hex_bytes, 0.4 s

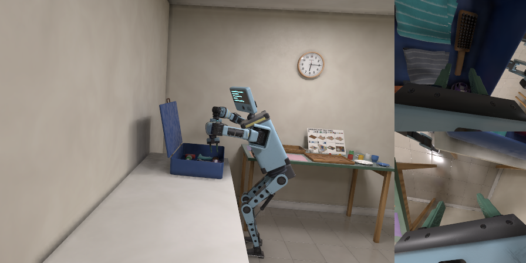R 206 422 2772, 0 100 -1, -94 0 -35, 76. L 187 555 2434, 17 99 -2, 97 -17 -15, 42. Base. Camera 662, 1 16 99, 100 -6 0

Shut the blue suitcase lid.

8008008008008008004FB6A47DA409A147A99E89DE800800800
